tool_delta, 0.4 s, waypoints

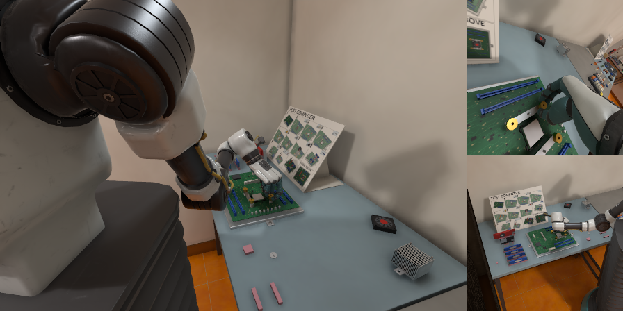R 111 454 654, 3 100 -2, 79 -3 -61, 11, tips 14 33 125, 24 59 125, 6 59 126, -10 41 56, -22 42 51. Base. Camera 510, -2 41 91, 100 6 0

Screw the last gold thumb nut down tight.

R498500500500503405508t501496500i500505500m500505500r500500502l501499500 B500500500
